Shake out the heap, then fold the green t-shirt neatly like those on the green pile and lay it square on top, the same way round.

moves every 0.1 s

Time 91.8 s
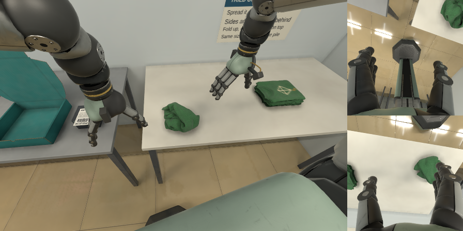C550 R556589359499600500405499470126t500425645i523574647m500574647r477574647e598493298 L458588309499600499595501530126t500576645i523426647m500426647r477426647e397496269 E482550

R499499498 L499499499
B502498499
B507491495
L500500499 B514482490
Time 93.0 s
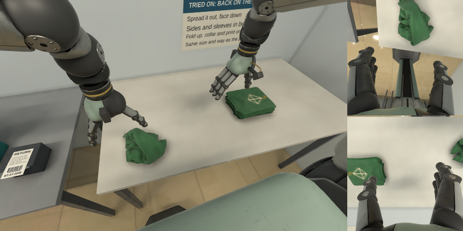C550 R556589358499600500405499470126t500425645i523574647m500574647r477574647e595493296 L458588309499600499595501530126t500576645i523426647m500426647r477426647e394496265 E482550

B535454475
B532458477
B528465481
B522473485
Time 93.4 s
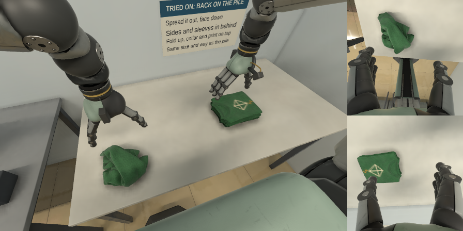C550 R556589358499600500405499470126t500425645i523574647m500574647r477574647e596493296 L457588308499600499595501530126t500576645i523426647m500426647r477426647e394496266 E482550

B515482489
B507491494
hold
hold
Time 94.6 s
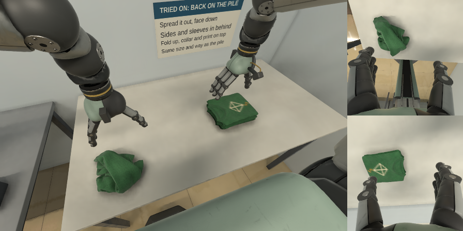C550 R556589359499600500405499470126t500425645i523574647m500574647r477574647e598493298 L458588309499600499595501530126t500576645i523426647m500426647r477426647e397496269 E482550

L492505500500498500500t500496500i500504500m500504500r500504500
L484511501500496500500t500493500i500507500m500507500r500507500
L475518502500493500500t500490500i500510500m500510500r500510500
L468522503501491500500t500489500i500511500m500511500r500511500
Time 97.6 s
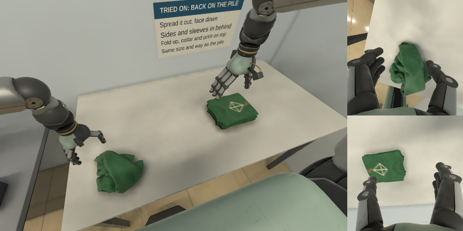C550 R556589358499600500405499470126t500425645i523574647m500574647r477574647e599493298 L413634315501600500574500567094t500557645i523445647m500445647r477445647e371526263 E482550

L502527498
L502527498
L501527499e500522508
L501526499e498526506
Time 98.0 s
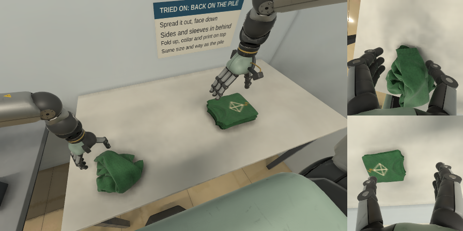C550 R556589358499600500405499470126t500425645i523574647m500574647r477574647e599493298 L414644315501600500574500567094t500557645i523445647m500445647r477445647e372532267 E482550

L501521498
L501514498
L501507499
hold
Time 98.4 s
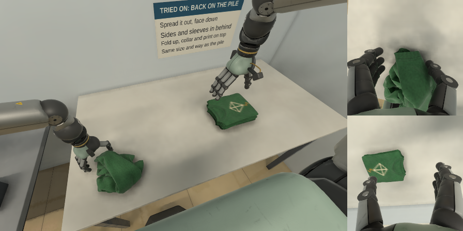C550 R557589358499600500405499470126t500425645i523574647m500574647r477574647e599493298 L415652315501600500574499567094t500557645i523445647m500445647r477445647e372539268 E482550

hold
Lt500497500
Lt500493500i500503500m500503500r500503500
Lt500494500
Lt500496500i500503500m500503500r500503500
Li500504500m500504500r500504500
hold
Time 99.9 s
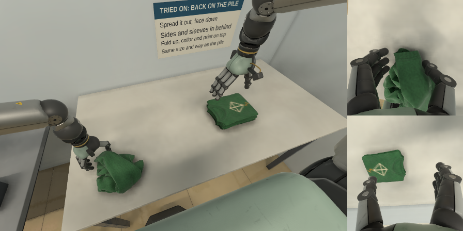C550 R556589358499600500405499470126t500425645i523574647m500574647r477574647e599493298 L415652315501600500574499567073t500547645i523457647m500457647r477457647e372539268 E482550

Lt500496500i500504500m500504500r500504500
Li500505500m500505500r500505500
Lt500496500i500505500m500505500r500505500
Lt500495500i500505500m500505500r500505500
Lt500495500i500505500m500505500r500505500
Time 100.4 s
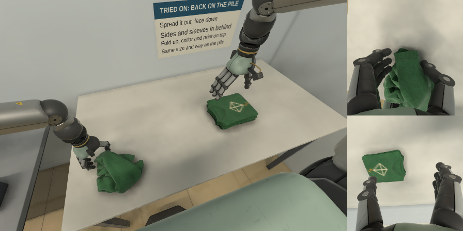C550 R556589358499600500405499470126t500425645i523574647m500574647r477574647e599493298 L415652315501600500574499567063t500543645i523463647m500463647r477463647e372539268 E482550

Lt500495500i500505500m500505500r500505500
Lt500495500i500506500m500506500r500506500
Lt500495500i500506500m500506500r500506500
Lt500495500i500506500m500506500r500506500
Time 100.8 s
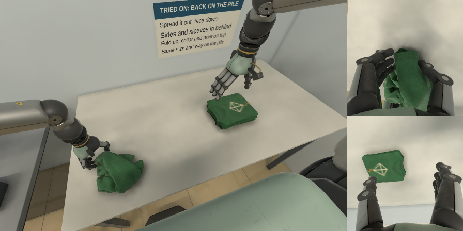C550 R556589358499600500405499470126t500425645i523574647m500574647r477574647e599493298 L415652315501600500574499567053t500539645i523468647m500468647r477468647e372539268 E482550

Lt500495500i500506500m500506500r500506500
Lt500495500i500506500m500506500r500506500
Lt500495500i500506500m500506500r500506500
Lt500495500i500506500m500506500r500506500
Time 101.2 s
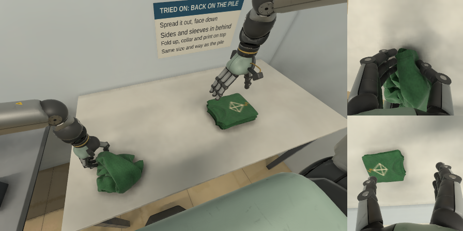C550 R556589358499600500405499470126t500425645i523574647m500574647r477574647e599493298 L415652315501600500574499567040t500533645i523475647m500475647r477475647e372539268 E482550

Lt500495500i500506500m500506500r500506500
Lt500495500i500506500m500506500r500506500
Lt500495500i500506500m500506500r500506500
Lt500495500i500506500m500506500r500506500
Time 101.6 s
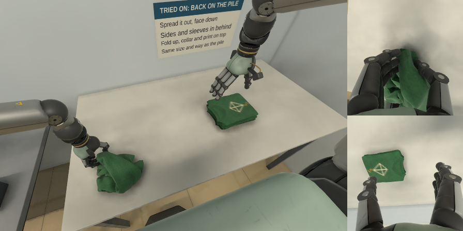C550 R556589358499600500405499470126t500425645i523574647m500574647r477574647e599493298 L415652315501600500574499567029t500528645i523482647m500482647r477482647e372539268 E482550

Lt500495500i500506500m500506500r500506500
Lt500495500i500506500m500506500r500506500
Lt500495500i500506500m500506500r500506500
Lt500495499i500506499m500507499r500507499
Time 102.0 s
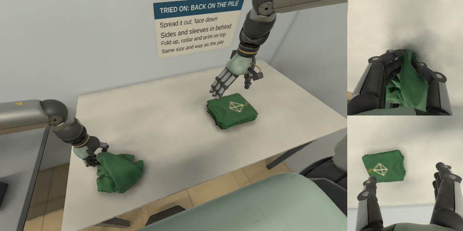C550 R556589358499600500405499470126t500425645i523574647m500574647r477574647e599493298 L415652315501600500574499567017t500523645i523488647m500488647r477488647e372539268 E482550

Lt500495500i500507499m500507499r500507499
Lt500495500i500506500m500506500r500506500
Lt500495500i500505500m500505500r500505500
Lt500495500i500505500m500505500r500505500
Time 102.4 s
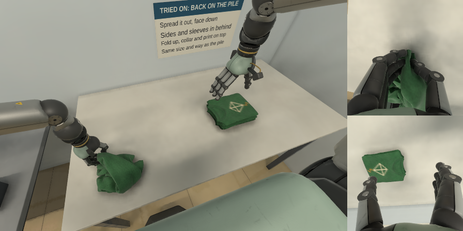C550 R556589358499600500405499470126t500425645i523574647m500574647r477574647e599493298 L415652315501600500574499567005t500518645i523495647m500495647r477495647e372539268 E482550

Lt500495500i500505500m500505500r500505500
Lt500495500
Lt500494500m500504499
Lt500493499
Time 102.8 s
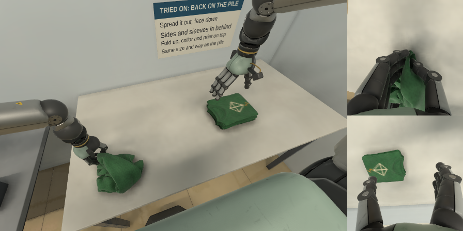C550 R556589358499600500405499470126t500425645i523574647m500574647r477574647e599493298 L415652315501600500574499567002t500515646i523500647m500496648r477499647e372539268 E482550

Lt500493497i500503498m500506497r500503498
Lt500482491i500508495m500512494r500509495
Lt500473485i500513493m500518491r500514493
Lt500470482i500513493m500520489r500514492
Lt500473484
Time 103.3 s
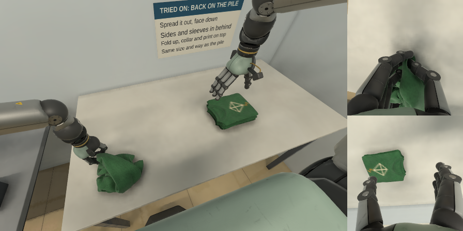C550 R556589358499600500405499470126t500425645i523574647m500574647r477574647e599493298 L415652315501600500574499567000t500510644i523510641m500493649r477507643e372539268 E482550

Li500504498m500523489r500508495
Lr500505497
hold
Lt500479487
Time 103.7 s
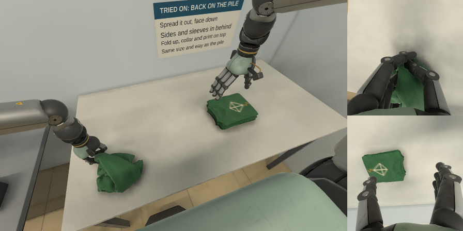C550 R556589358499600500405499470126t500425645i523574647m500574647r477574647e599493298 L415652315501600500574499567000t500505642i523514639m500490650r477510642e372539268 E482550

hold
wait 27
L501492498
L502483498
L504473498
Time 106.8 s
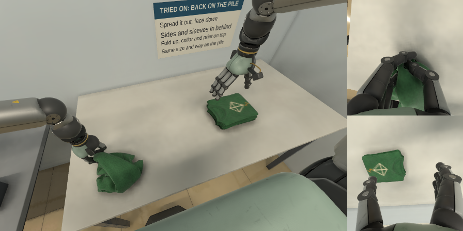C550 R557589358499600500405499470126t500425645i523574647m500574647r477574647e599493298 L415649315501600500574499567000t500505642i523514639m500490650r477510641e371537267 E482550

L507466498
L508465498
L509464499
L509465500
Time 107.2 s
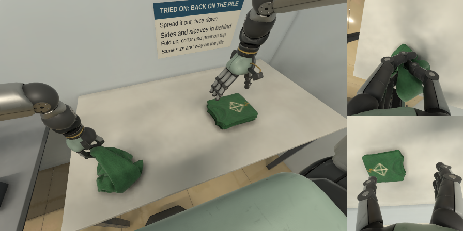C550 R556589358499600500405499470126t500425645i523574647m500574647r477574647e599493298 L418634314500600501574499567000t500505642i523514639m500490650r477510641e371529265 E482550

L510465501
L511466502e508480500
L512466503e510479501
L513466503
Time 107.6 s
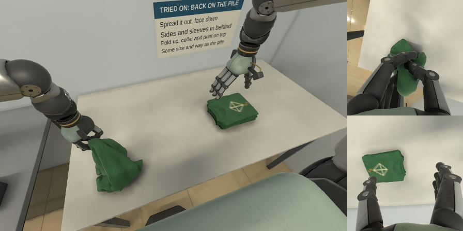C550 R557588358499600500405499470126t500425645i523574647m500574647r477574647e599493298 L423619316500600501574499567000t500505642i523514639m500490650r477510641e374520264 E482550

L515467504
L515468504e516475503
L517468505e518471502
L518468505e517477504
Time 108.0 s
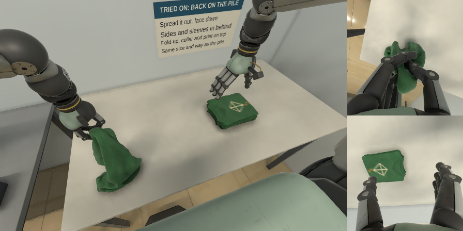C550 R556588358499600500405499470126t500425645i523574647m500574647r477574647e598493298 L429605318500600501574499567000t500505642i523514639m500490650r477510641e380510265 E482550

L519469505e518478503
L516476504e519478501
L511483502e514484500
L506490501
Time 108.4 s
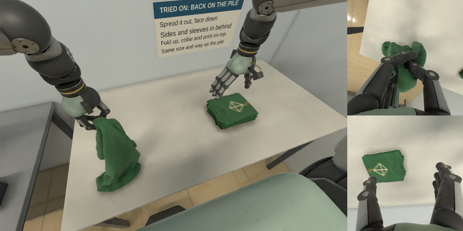C550 R556589358499600500405499470126t500425645i523574647m500574647r477574647e598493298 L436594320500600501574500567000t500505642i523514639m500490650r477510642e387501265 E482550

hold
hold
hold
hold
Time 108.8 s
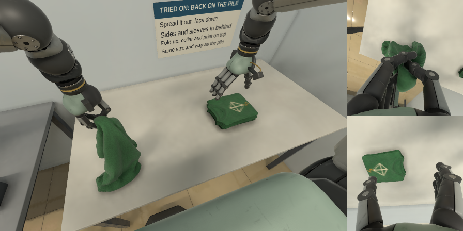C550 R556589358499600500405499470126t500425645i523574647m500574647r477574647e598493298 L437594320500600500574500567000t500505642i523514639m500490650r477510642e388501265 E482550

R500497498 L500498498
R500494498e498495502 L500494498e500495501
R500489499e498489503 L499488499e500489501
R499483499e498484503 L499483499e500484501
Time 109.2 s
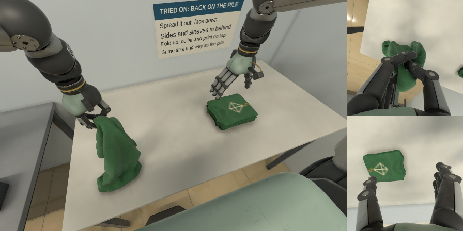C550 R557589358499600500405499470126t500425645i523574647m500574647r477574647e598493298 L437594320500600500574500567000t500505642i523514639m500490650r477510642e388501265 E482550

R499478498e498480502 L499479498e500481501
R500474498e497477501 L500475498e501478500
R500473498e497477500 L500472499e501477500
R500476499e497478501 L500475499e501479500
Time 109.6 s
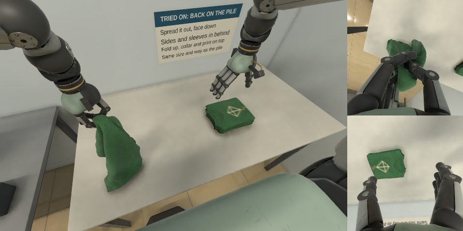C550 R557587358499600500405499470126t500425645i523574647m500574647r477574647e598492297 L437592320500600500574500567000t500505642i523514639m500490650r477510642e388500265 E482550

R499478499e497479502 L500478499e500480501
R499480499e498481503 L499481499e500481502
R499480498e498481503 L499480499e500481501
R500480498e498481502 L500480498e500481501
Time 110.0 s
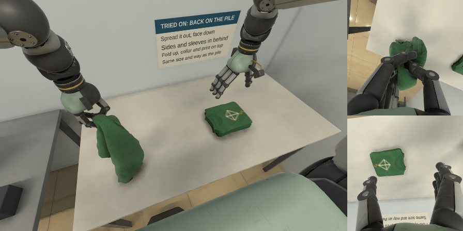C550 R556587358499600500405499470126t500425645i523574647m500574647r477574647e598492297 L437592320500600500574500567000t500505642i523514639m500490650r477510642e388500265 E482550

R500478498e498480502 L500479498e500480501
R500477498e498479502 L500478498e500479501
R500479499e498479503 L499479498e500480501
R500480499e497480503 L499479499e500480502
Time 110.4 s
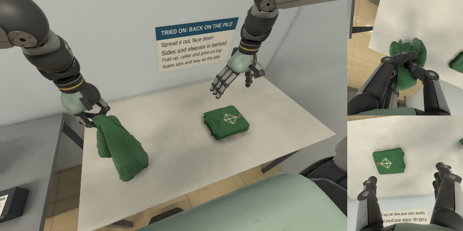C550 R557587358499600500405499470126t500425645i523574647m500574647r477574647e598492297 L437592320500600500574500567000t500505642i523514639m500490650r477510642e388500265 E482550

R499479499e498479503 L499479499e501480502
R499477498e498478502 L500477499e501479501
R500478498e498479502 L500478498e500480501
R500478498e498479502 L500478498e500480501
